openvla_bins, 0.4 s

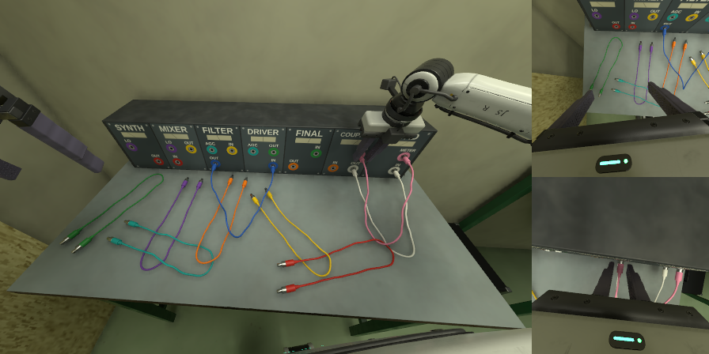R 310 -65 568, 2 46 89, 100 4 -4, 30. L -376 -17 312, -4 47 88, 99 -9 9, 128. Base. Head -8 45. Camera 469, 0 -71 -71

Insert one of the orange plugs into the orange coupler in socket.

115 144 80 125 129 129 59 128 128 128 128 128 128 255 128 128 128 128 128
